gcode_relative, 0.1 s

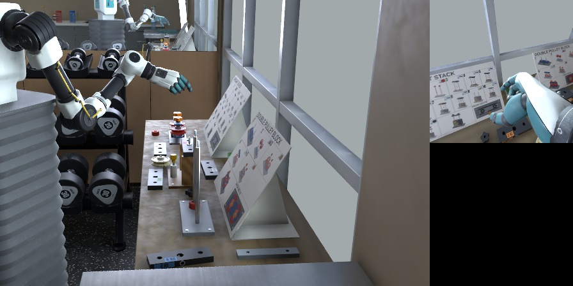R 555 -379 270, 68 -20 -70, -12 -98 16, 39, tips 15 10 124, 16 84 126, 6 43 74, -10 40 66, -21 39 59. Base. Camera -1146 -1334 661, 86 41 -30, 43 -90 2

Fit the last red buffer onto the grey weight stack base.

G91 G1 X2.4 Y1.3 Z-0.8 A-0.2 B0.2 C0.0 S39.3
M100 (base) 13.8 7.2 2.9
